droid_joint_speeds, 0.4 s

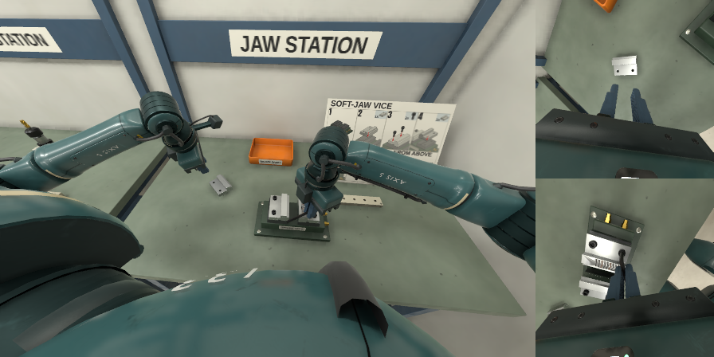R joints 77 13 -83 100 -102 96 129, 394 15 118, 0 0 -100, -70 -71 0, 5. L joints 33 71 -26 130 -117 96 -6, 406 340 174, 36 11 -93, -70 -62 -35, 24. Torso joints 392. Base. Head 20 46. Camera 105 28 521, 65 24 -72, 35 -94 0

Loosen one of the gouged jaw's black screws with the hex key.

[0.00, 0.01, 0.00, 0.00, -0.01, -0.02, -0.02, 1.00, 0.00, 0.00, 0.00, 0.00, 0.00, 0.00, 0.00, 0.78, 0.000, 0.000, 0.000, 0.000, 0.00, 0.00]
